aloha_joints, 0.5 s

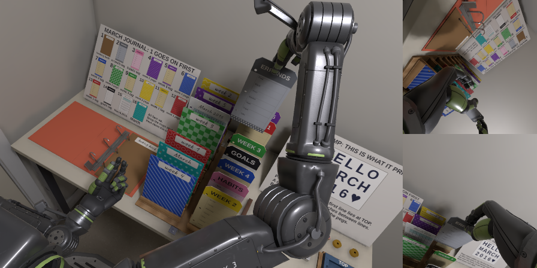R joints 100 42 -56 70 67 -88 25, 622 -301 480, 14 10 -98, 99 -2 14, 0, tips 15 42 123, 24 52 125, 7 53 124, -10 41 57, -21 41 52. L joints 13 12 -84 106 96 80 83, 356 -32 178, 69 -10 72, -72 1 70, 31, tips 15 -23 124, 24 -70 126, 6 -70 125, -10 -40 66, -21 -39 59. Torso joints 461. Base. Camera 62 -296 824, 62 13 -77, 42 -89 19
[0.230, 0.214, -1.464, 1.848, 1.680, 1.389, 1.446, 0.33, 0.015, -0.023, 0.124, 0.024, -0.070, 0.126, 0.006, -0.070, 0.125, -0.010, -0.040, 0.066, -0.021, -0.039, 0.059, 1.754, 0.727, -0.979, 1.215, 1.168, -1.532, 0.435, 0.00, 0.015, 0.042, 0.123, 0.024, 0.052, 0.125, 0.007, 0.053, 0.124, -0.010, 0.041, 0.057, -0.021, 0.041, 0.052, 0.461, 0.000, 0.000, 0.000]

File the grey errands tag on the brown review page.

[0.304, 0.238, -1.486, 1.769, 1.500, 1.391, 1.471, 0.33, 0.015, -0.023, 0.124, 0.024, -0.070, 0.126, 0.006, -0.070, 0.125, -0.010, -0.040, 0.066, -0.022, -0.039, 0.059, 1.775, 0.614, -0.997, 1.374, 1.275, -1.744, 0.750, 0.00, 0.020, 0.074, 0.105, 0.019, 0.034, 0.116, 0.005, 0.037, 0.116, -0.010, 0.043, 0.056, -0.021, 0.041, 0.051, 0.460, 0.000, 0.000, 0.000]
